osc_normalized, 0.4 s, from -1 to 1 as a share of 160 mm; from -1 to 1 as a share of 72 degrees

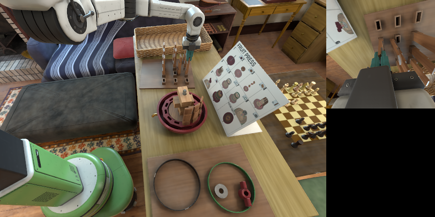R 885 92 150, 0 0 -100, -83 56 0, 8. Base. Camera 330 -452 705, 32 48 -82, 82 -57 -1

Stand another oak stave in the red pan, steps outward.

[-0.002, -0.001, 0.137, 0.000, 0.000, 0.000, 1.00, 0.000, 0.000, 0.000]
